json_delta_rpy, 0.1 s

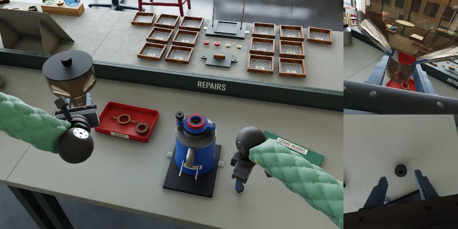R 726 -331 72, 0 0 -100, -98 21 0, 54. L 668 180 371, 86 48 -16, 49 -87 0, 47. Base. Camera 103 -318 1016, 65 24 -72, 31 -95 -4

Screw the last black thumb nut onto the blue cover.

{"right": {"position": {"x": 0.3, "y": 0.3, "z": -9.3}, "grip": 0.40}, "left": {"grip": 0.34}}
